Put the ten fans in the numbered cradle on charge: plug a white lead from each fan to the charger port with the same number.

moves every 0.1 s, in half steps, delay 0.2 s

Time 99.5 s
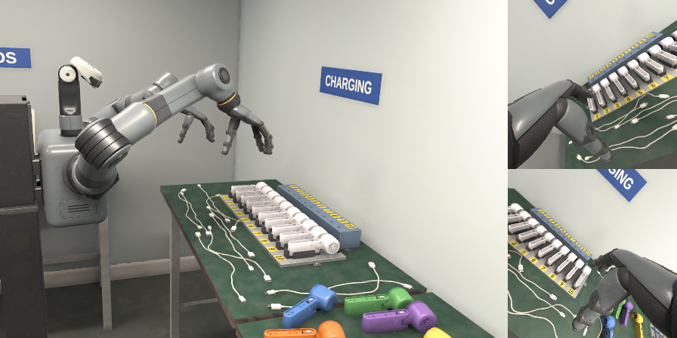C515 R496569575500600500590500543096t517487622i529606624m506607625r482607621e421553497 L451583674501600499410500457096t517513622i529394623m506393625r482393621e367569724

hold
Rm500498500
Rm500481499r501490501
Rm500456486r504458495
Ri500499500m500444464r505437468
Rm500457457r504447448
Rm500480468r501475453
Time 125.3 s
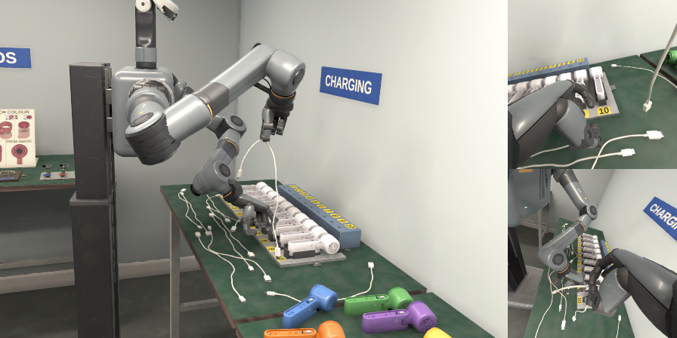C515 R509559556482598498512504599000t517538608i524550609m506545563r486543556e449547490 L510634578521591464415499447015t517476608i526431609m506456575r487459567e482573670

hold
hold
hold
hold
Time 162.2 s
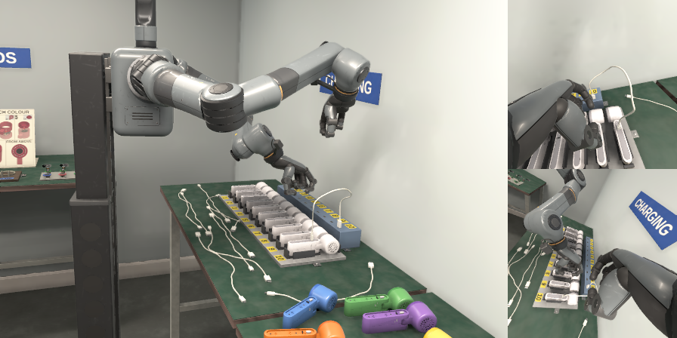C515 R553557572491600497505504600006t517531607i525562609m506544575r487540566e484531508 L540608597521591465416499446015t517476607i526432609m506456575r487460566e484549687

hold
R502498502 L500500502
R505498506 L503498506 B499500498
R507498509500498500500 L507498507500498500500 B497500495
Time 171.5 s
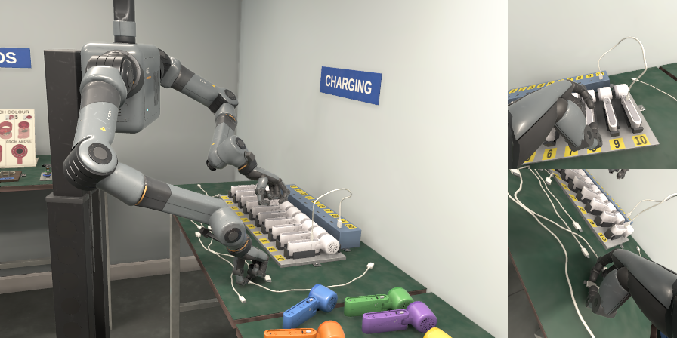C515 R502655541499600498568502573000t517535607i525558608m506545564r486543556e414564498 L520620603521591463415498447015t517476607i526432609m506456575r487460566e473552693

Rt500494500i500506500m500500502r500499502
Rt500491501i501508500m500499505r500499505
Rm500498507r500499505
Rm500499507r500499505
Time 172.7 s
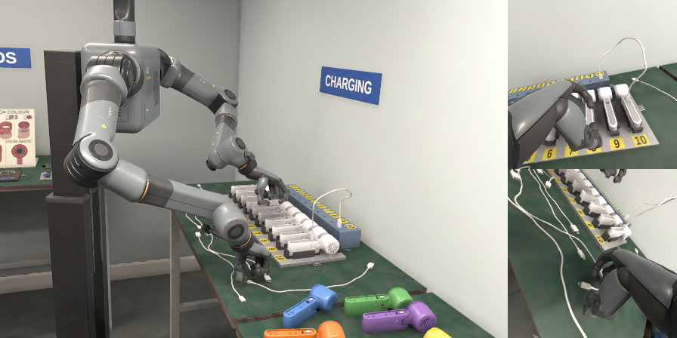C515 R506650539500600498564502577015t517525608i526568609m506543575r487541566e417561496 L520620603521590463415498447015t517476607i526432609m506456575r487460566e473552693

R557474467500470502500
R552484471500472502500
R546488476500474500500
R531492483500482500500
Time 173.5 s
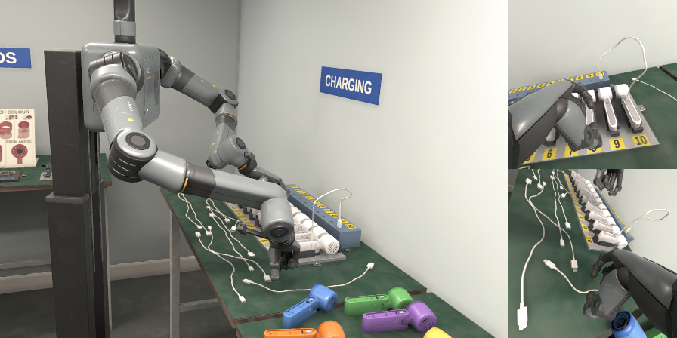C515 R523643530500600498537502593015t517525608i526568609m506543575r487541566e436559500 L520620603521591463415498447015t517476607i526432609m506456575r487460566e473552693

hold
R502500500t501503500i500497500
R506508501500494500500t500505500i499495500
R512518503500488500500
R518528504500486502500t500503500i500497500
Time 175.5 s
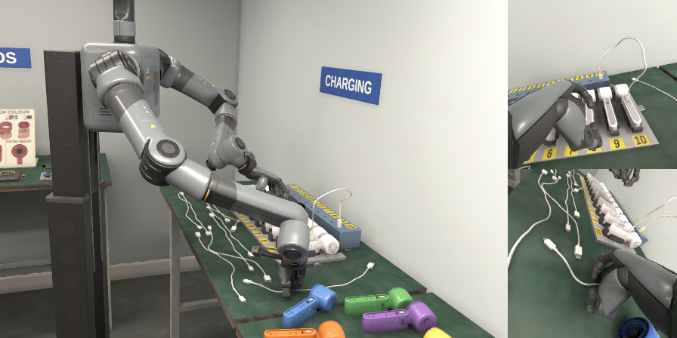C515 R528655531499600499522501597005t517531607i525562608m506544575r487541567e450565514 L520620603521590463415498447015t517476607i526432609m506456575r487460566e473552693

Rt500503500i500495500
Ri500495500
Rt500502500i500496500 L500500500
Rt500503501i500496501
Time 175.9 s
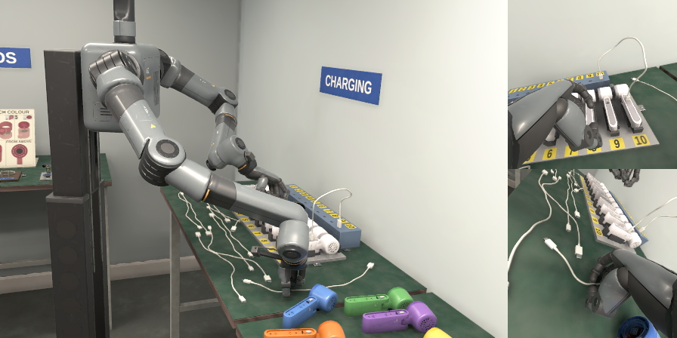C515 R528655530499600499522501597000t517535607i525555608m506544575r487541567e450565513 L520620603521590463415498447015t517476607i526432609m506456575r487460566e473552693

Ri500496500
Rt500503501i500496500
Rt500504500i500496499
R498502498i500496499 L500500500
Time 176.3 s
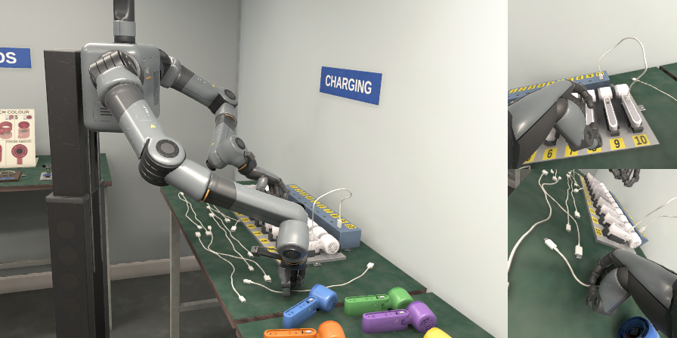C515 R528655530499600499522501597000t518538608i524551609m506544575r487541567e450565513 L520620604521590463415498447015t517476607i526432609m506456575r487460566e473552693

R498480498498498502500t500502499i500497499 L499500508
R496450498t501509495i499491494m500500498r500500497 L496502518
R494418499500498504500t502515491i499486489m500500497 L487500533
R486402499501496506500t503517490i499485488r500500497e476456450 L480500548
R482394500m500500497r500500497e475450448 L479500554
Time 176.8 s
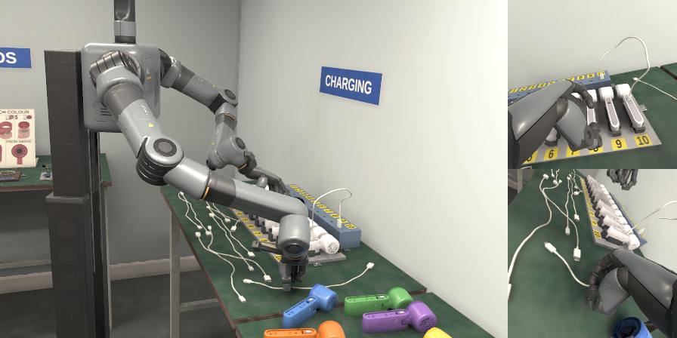C515 R528648530498600498521503598000t518538608i524551609m506544574r487541566e446561507 L520620606521591463415498447015t517476607i526432609m506456575r487460566e471551697

R478396498500498504500m500500497r500500497 L483500554
R473398494501498506500m500500497r500500497 L486502547e482482542
R471400492501498506500m500500497r500500497 L489502537
R470400497501496506500m500500497 L492500523
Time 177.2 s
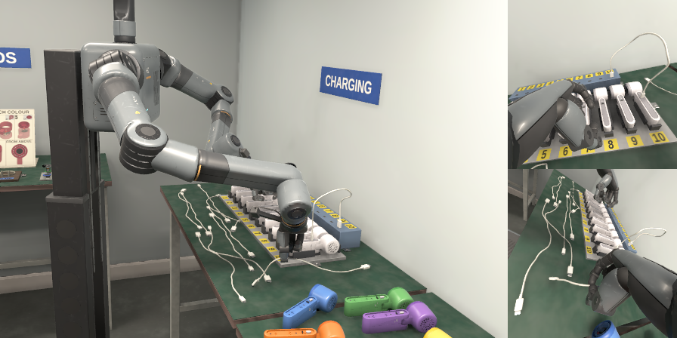C515 R523626530495600497519503598000t518538608i524550609m506544570r487541562e440551496 L515620618521590463415498447015t517476607i526432609m506456575r487460566e467548707

R467404509m500500497r500501497 L493500515
R462412529501498506500m500500497 L497500508
R458424550501496508500m500500497r500501498e484456481
R460436570501496506500m500501498r500501498
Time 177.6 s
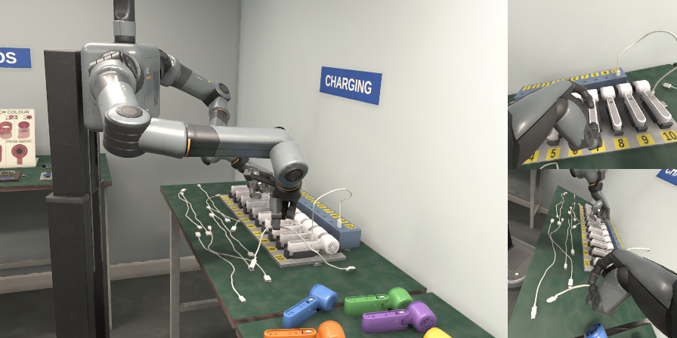C515 R517607530493600497517504598000t518538608i524550609m506544567r487541559e435543491 L514620622521590463415498447015t517476607i526432609m506456575r487460566e465547710

R463450582501496506500
R464464591501496508500m500501499r500501499
R464474595501498508500
R466482597501498506500
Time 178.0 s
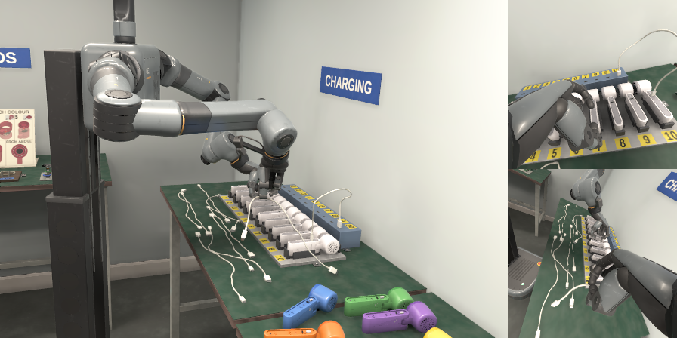C515 R507592546488599496514505599000t518538608i524550609m506545564r486542556e433535488 L514620622521591463415498447015t517476607i526432609m506456575r487460566e465547710

R468488597500496504500
R473494585500496504500
R479494562
R489480533500500502500
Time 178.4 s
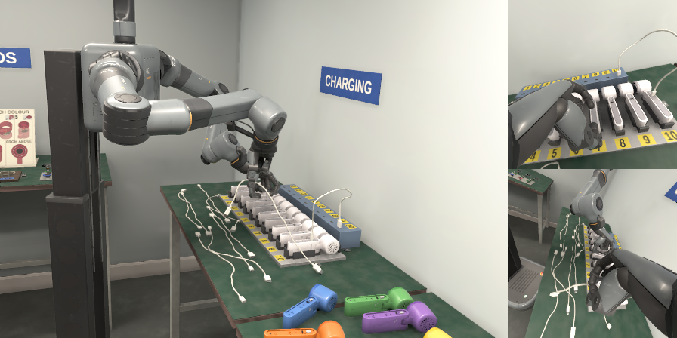C515 R501589565484599496512506599000t518538608i524550609m506545563r486543556e437538490 L514620622521591463415498447015t517476607i526432609m506456575r487460566e465547710

R497462510
R500456500
R502460498
R515462491
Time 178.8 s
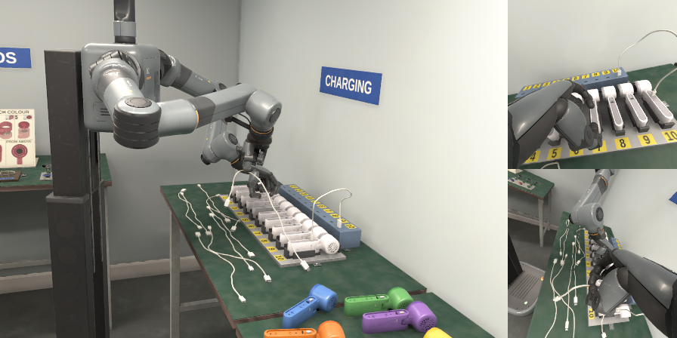C515 R498583573483598495511507599000t518538608i524550609m506545563r486543556e441538492 L514620622521591463415498447015t517476607i526432609m506456575r487460566e465547710

R527464484
R532466479
R532468479
R519464486
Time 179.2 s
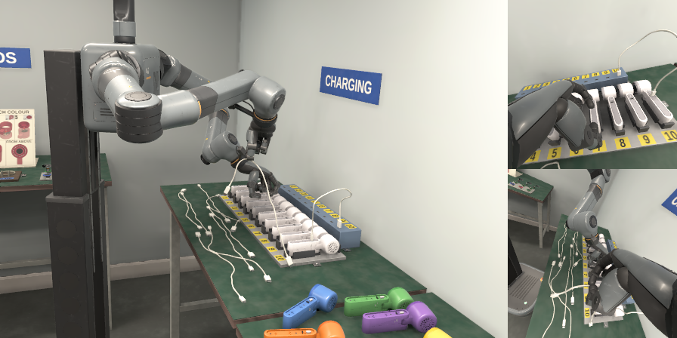C515 R502575571483598496511506599000t518538608i524550609m506545563r486543556e443536493 L514620622521590463415498447015t517476607i526432609m506456575r487460566e465547710

R506460495e508478499
R500456502
R498456502 L498500498
R500464500 L497508484
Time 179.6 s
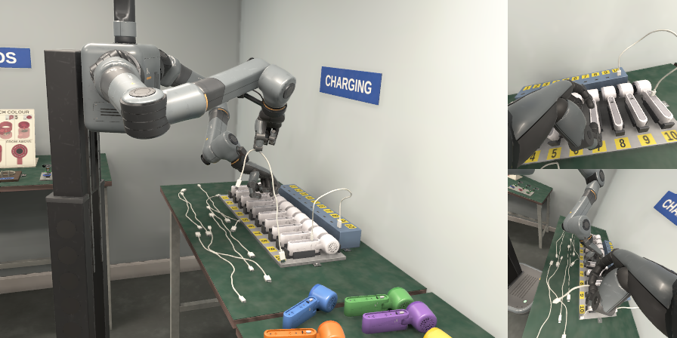C515 R506567569482598496511506599000t518538608i524550609m506545563r486543556e445532493 L514620622521591463415498447015t517476607i526432609m506456575r487460566e465547710

R500474500 L493516464
L487526441e518532450
R500496498 L483532421e520540432
L480534413e517544422
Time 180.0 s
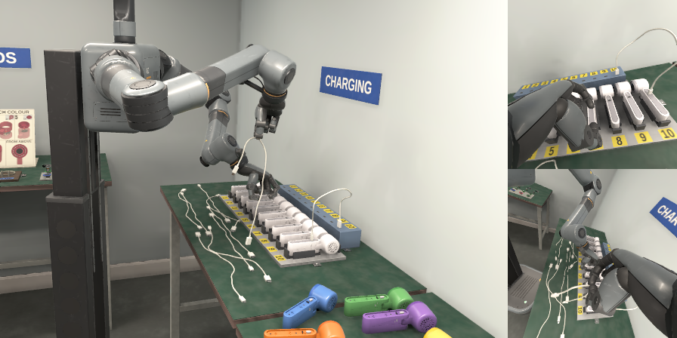C515 R505560569483598496511506599000t518538608i524550609m506545563r486543556e446530493 L513622619521591463415498447015t517476607i526432609m506456575r487460566e466550707

L479536416e511542421
L481532423e504536427
L484528431e500530434
L488520451
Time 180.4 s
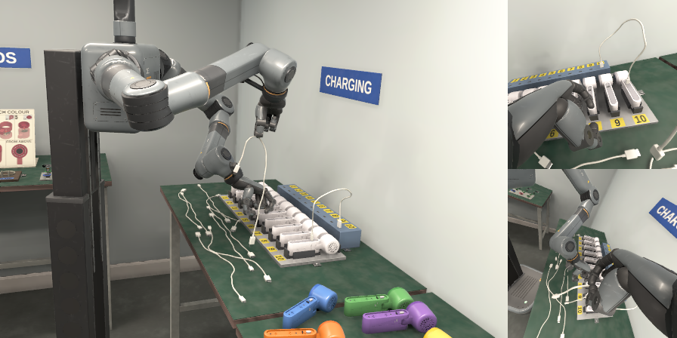C515 R505559569482598496511506599000t518538608i524550609m506545563r486543556e446530493 L509629601521591463415498447015t517476607i526432609m506456575r487460566e470559691

L493514468
L497506486
hold
hold
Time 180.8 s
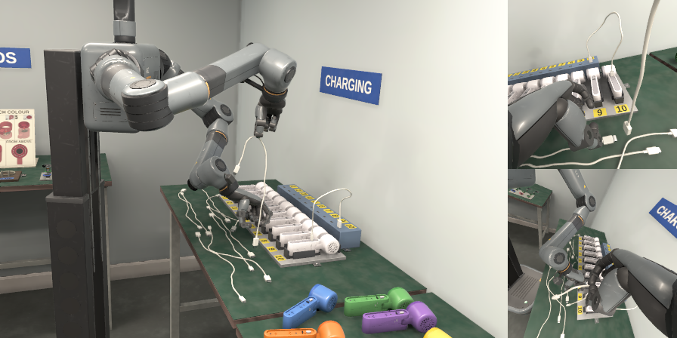C515 R505559569482598496511506599000t518538608i524550609m506545563r486543556e446530493 L506634590521591463415498447015t517476607i526432609m506456575r487460566e469564679

hold
hold
hold
hold
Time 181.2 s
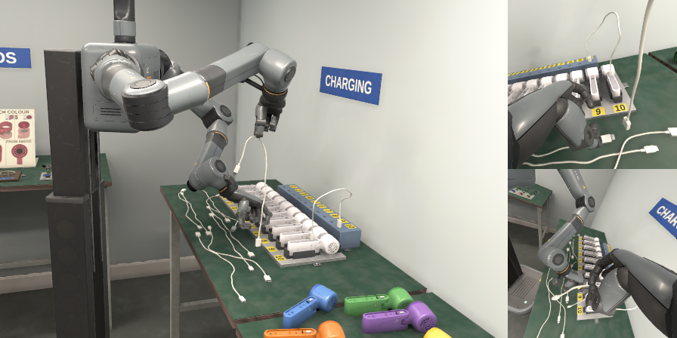C515 R505559569482598496511506599000t518538608i524550609m506545563r486543556e446530493 L506634589521590463415498447015t517476607i526432609m506456575r487460566e469564679

L500500500
hold
hold
hold
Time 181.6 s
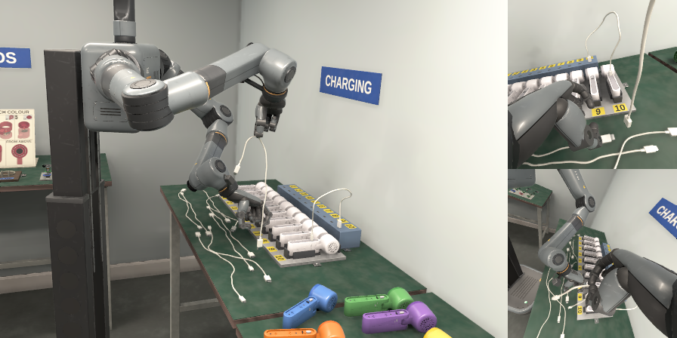C515 R505559569482598496511506599000t518538608i524550609m506545563r486543556e446530493 L506634589521591463415498447015t517476607i526432609m506456575r487460566e469564679

hold
hold
hold
hold
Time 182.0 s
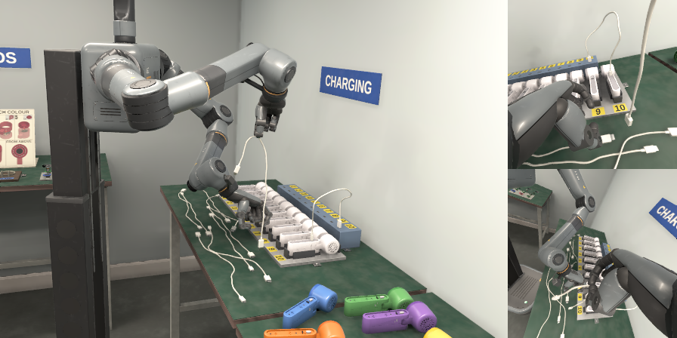C515 R505559569482598496511506599000t518538608i524550609m506545563r486543556e446530493 L506635589521591463415498447015t517476607i526432609m506456575r487460566e469564679

R502500500500492500500 L503502494500510500500
R502500496500482500500 L509506487498518500500
R503500494500472500500 L517510482498528500500
R505500494500466500500 L520512480500534500500e516478505
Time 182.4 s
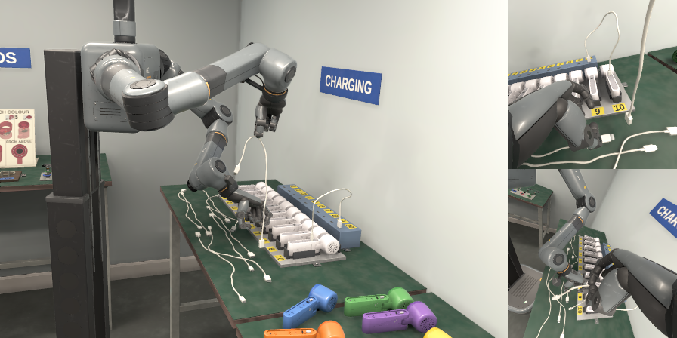C515 R505560569483598495507506600000t518538608i524550609m506545563r486543556e448531494 L507635588520590462413498451015t517476607i526432609m506456575r487460566e470563679

R507500493500464500500 L522512476500536500500e518474500
R507500493500462500500 L520512474498538500500e516478499
R505500494498464500500 L518512476498536500500
R506498495498468502500 L518510478500532500500
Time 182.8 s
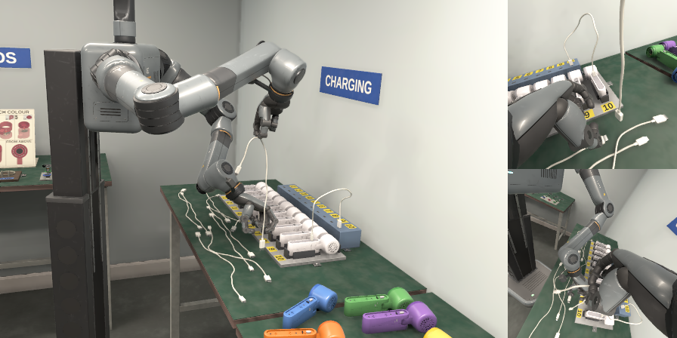C515 R507560567484598491482506598000t518538608i524550609m506545563r486543556e454533498 L511637583510590458404498474015t517476607i526432609m506456575r487460566e473559680

R504498498500476502500 L513508485500524500500
R502500498500484500500 L507504489498516500500
hold
L500500498500502500500
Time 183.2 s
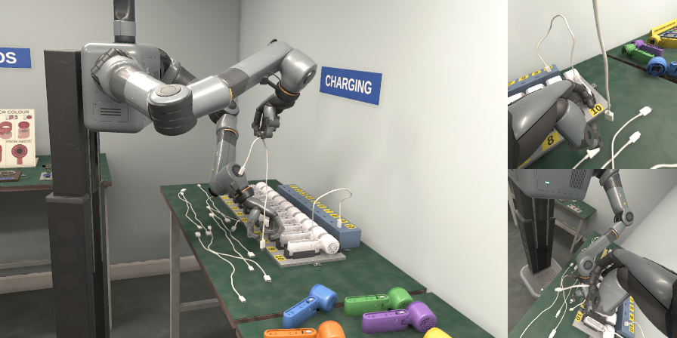C515 R508560566486598488462506592000t518538608i524550609m506545563r486543556e458533502 L513640579500590457400498495015t517476607i526432609m506456575r487460566e475557679

hold
hold
hold
hold
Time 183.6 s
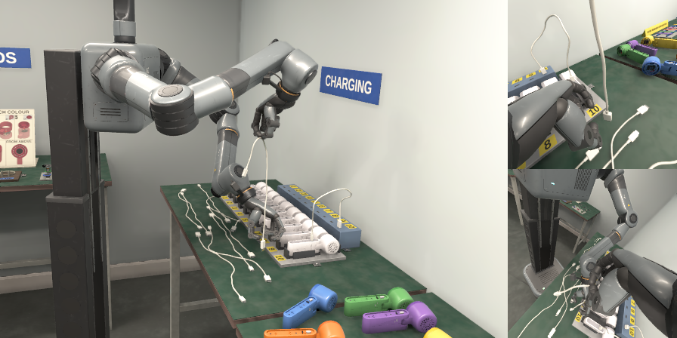C515 R508559566486598487460506591000t518538608i524550609m506545563r486543556e458533502 L514640578499590457400498497015t517476607i526432609m506456575r487460566e475557679

hold
R500498500
hold
hold
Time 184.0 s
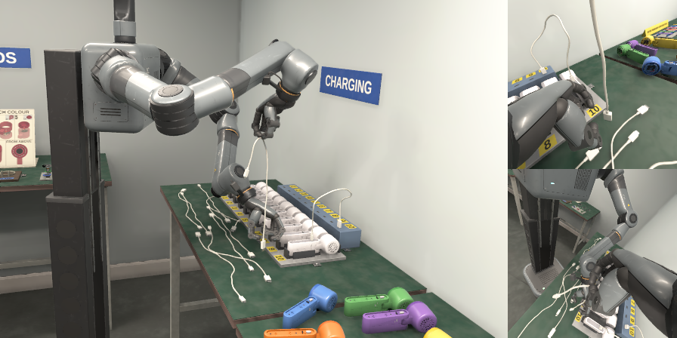C515 R508560566486598487460506591000t518538608i524550609m506545563r486543556e458533502 L514640579499590457400498497015t517476607i526432609m506456575r487460566e475557679

L496502478502508500500t500498500i500502500
L492502459502516498500t500495500i499505500e509494467
L495500462502520498500
L498498478502518498500i499505500
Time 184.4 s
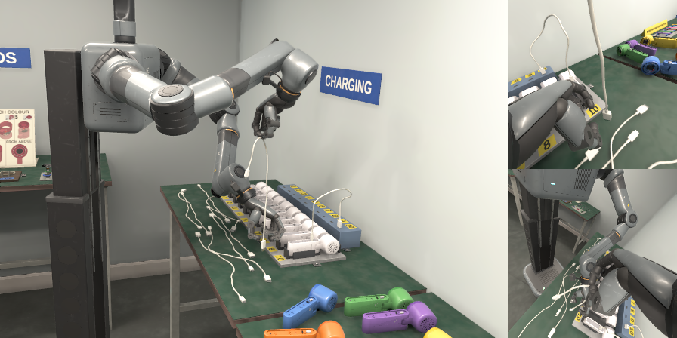C515 R508559566486598487460506591000t518538608i524550609m506545563r486543556e458533502 L513640575498590457400498501014t517475607i526432609m506456575r487460566e476556675

L497500492502512500500i499505500
Lt500499500i499505500
L500498502500500500500t500498500i499505500
Lt500497500i499505500
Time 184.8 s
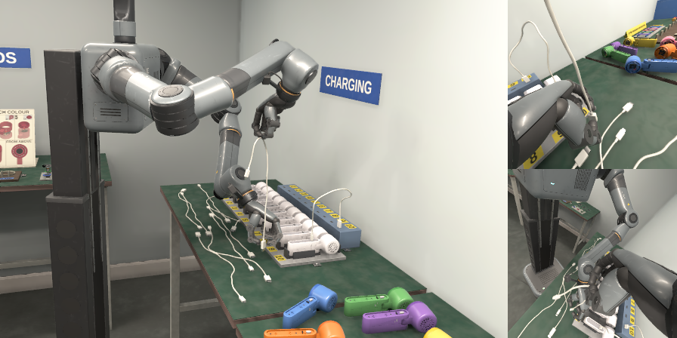C515 R508559565486598487460506592000t518538608i524550609m506545563r486543556e458533502 L512640571494591459401499512007t517471607i525439609m506456575r487460566e477555673

Lt500497500i499505500
Lt500496500i499505500
L500500500t500496500i499505500
Lt500501500i500501500
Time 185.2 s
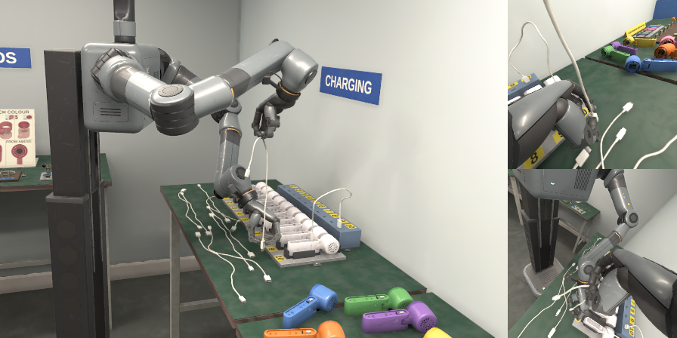C515 R508559566486598487460506592000t518538608i524550609m506545563r486543556e458533502 L512640571494591459401499511002t517468607i525444609m506456575r487460566e477555673

Lt501495497i499505496m500500499r500500499
Lt502489494i499510492m500500497r500500497
R499504508502504500500 L498490518500492500500t503484492i499513490
R500508520502510498500 L498478542500482500500m500500497r500500497
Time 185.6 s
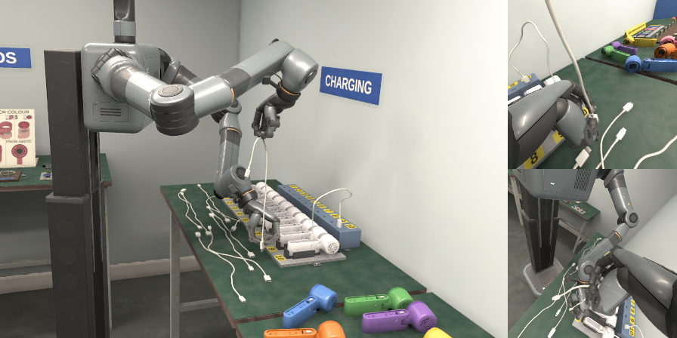C515 R508559566486598487460506592000t518538608i524550609m506545563r486543556e458533502 L512640572494591459401499511000t517467607i524447609m506456574r487460566e477555673

R501512538502518498500 L500466568500474500500t503484493i499514491m500500497r500500497e499484554
R503514554502524496500 L505460586500468500500m500500497r500500497e498478564
R509516561502528496500 L516458595500462502500m500500497r500500497e494476567
R518516563504530496500 L528462596500462502500i499515490m500500497r500500497e489478563
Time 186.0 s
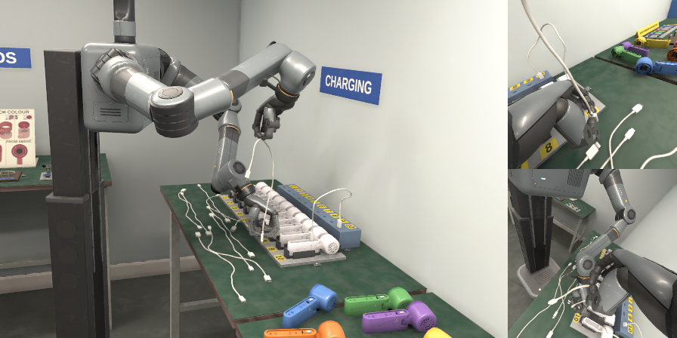C515 R508561570486598489467506594000t518538608i524550609m506545563r486543556e458534502 L512636580499591459400499500000t517466607i524447609m506456571r487460563e476553681

R529516560504530496500 L546466588500464500500e491476553
R537518559504530496500 L561474581500468500500t503485492m500500497r500499498e493476539
R551516556502528496500 L577482572500474502500e498478526
R563514551501526494500 L590490560500478502500e503482512
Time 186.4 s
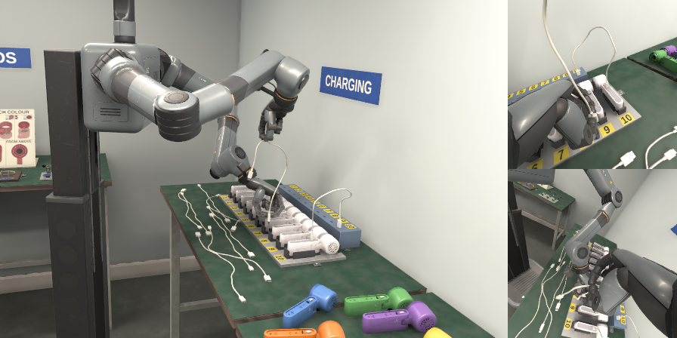C515 R513565585487599494491505599000t518538608i524550609m506545563r486543556e462538507 L520627602511591460405498470000t517466608i524447609m506456567r487460559e474547696

R572510542501522494500 L597498548500484500500m500499498r500499499e508488495
R577510533502518496500 L602500539502488500500e511492483
R575510528502516496500 L603506533502488500500e514498473
R570510524502514496500 L601510529500490500500e515502465
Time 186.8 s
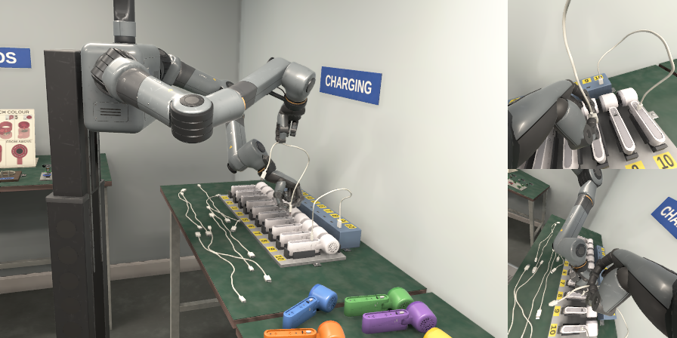C515 R527568595489599497509504600000t518538608i524550609m506545563r486543556e470539516 L540625614516591462410497456000t517466608i524447609m506455564r487458557e476544696

R560512519500510498500 L593512528500492498500e513506463
R550514516500508498500 L580514525500492498500e510510459
R537516513500508496500 L564520521500492500500e506514459
R527516510500506496500 L549520514e505516461
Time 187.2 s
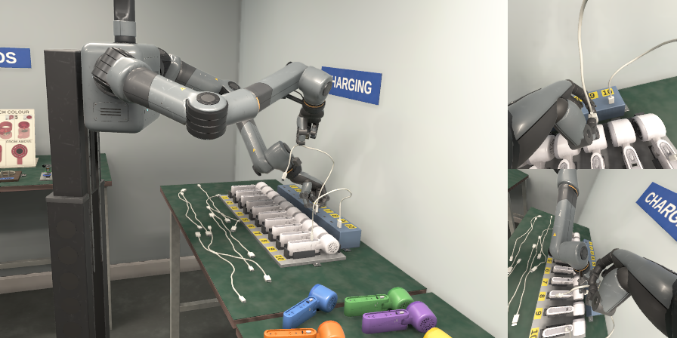C515 R540570600490599498517503598000t518538608i524550609m506545563r486543556e474538523 L559627620518591463413497451000t517466608i524447609m506455564r487458557e478545690

R516516505 L529520508e502516472
R508512501 L512518503500498498500e498512480
R500506500 L502512502e497508490
R498502500
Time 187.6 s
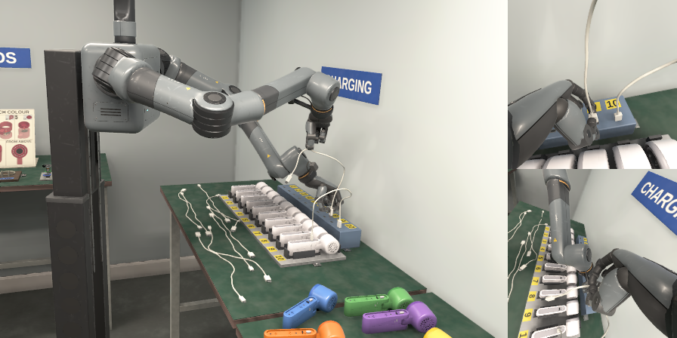C515 R546574602491600499521503598000t518538608i524550609m506545563r486543556e477539528 L571631623519591463415497448000t517466608i524447609m506455564r487458557e479548682

hold
hold
hold
hold
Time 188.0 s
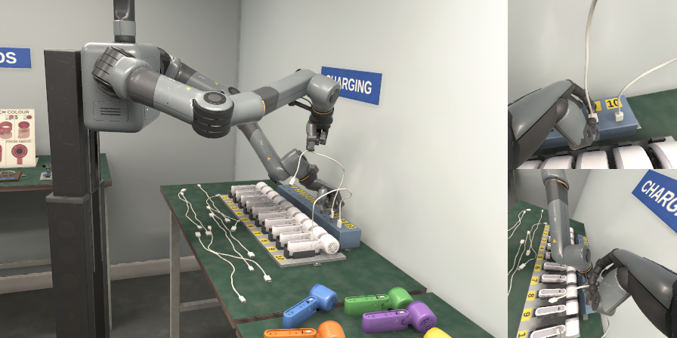C515 R547575602492600499521503598000t518538608i524550609m506545563r486543556e477539528 L571633623520591463415497447000t517466608i524447609m506455564r487458557e479549681

L500502500
L502504500
L502504500
L500504500500500498500
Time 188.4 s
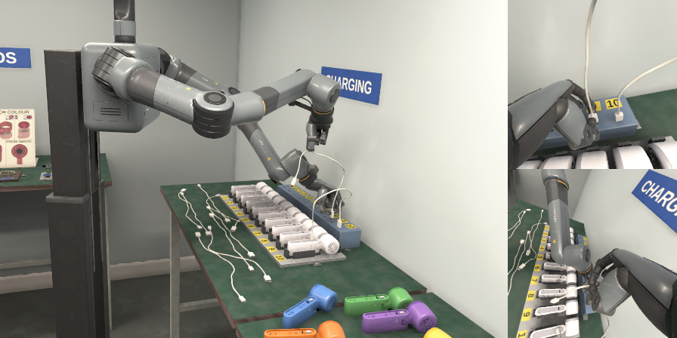C515 R547575602492600499521503598000t518538608i524550609m506545563r486543556e477539528 L571633623520591463415497447000t517466608i524447609m506455564r487458557e479549681

L500506502
L500508502
L500510500
L498512498
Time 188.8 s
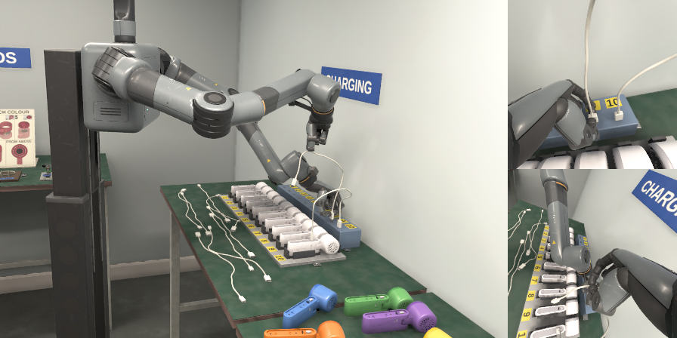C515 R547575602492600499521503598000t518538608i524550609m506545563r486543556e477539528 L572635624521591463415498447000t517466608i524447609m506455564r487458557e478550680

hold
hold
hold
hold
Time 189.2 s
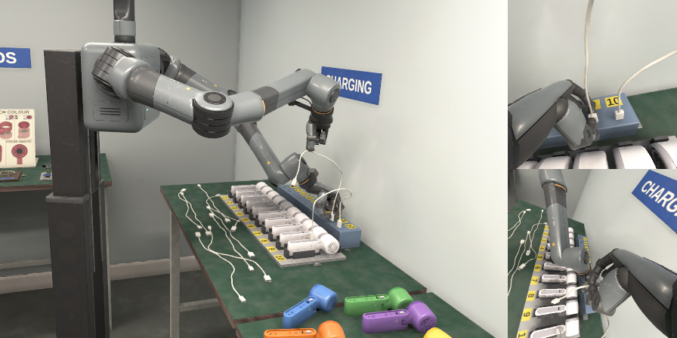C515 R546575602492600499521503598000t518538608i524550609m506545563r486543556e477539528 L572636624521591463415498447000t517466607i524447609m506455564r487458557e478551679

L498512500
L498518498500498500500
L498520498
L498518498
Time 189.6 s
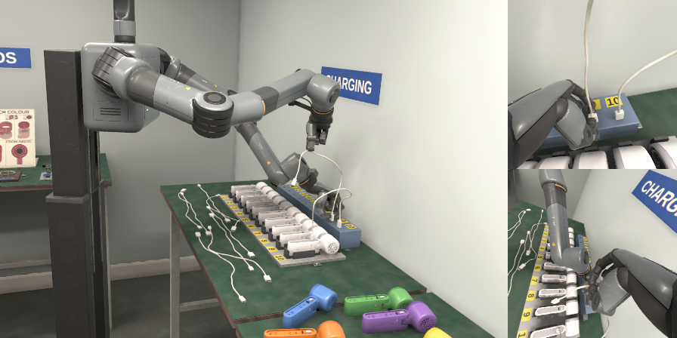C515 R546575602492600499521503598000t518538608i524550609m506545563r486543556e477539528 L572636624521590463415498447000t517466607i524447609m506455564r487458557e478551679

L498520500
L498522500
L498522500500500502500
L496520498
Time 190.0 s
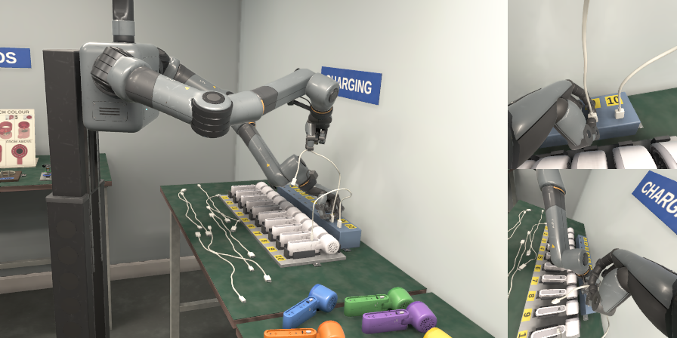C515 R546574602492600499521503598000t518538608i524550609m506545563r486543556e477539528 L572637624522590463416499446000t517466607i524447609m506455564r487458557e477553678

L498514498
L498508498
L498506498
hold
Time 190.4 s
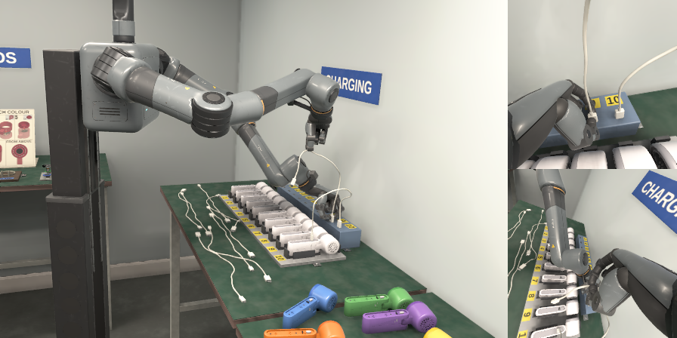C515 R546575602492600499521503598000t518538608i524550609m506545563r486543556e477539528 L572637624522590463416499446000t517466607i524447609m506455564r487458557e477553678

hold
L498504498t502488495i499511493r500499499
L500500498t501496499i500504498r500499500
Lt500501500i500499500r500501500
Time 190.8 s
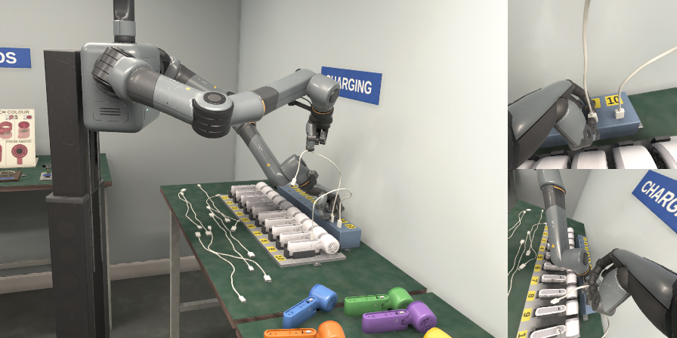C515 R546575602492600499521503598000t518538608i524550609m506545563r486543556e477539528 L572637624522590463416498446000t517466607i524447609m506455564r487458557e477552678

L498498500t500502500r500501501
L495488514t500502500i500498500
L488476527t500503500i500498500
L464462529500498500500t500506500i501493499m500500502r500500501e500466566
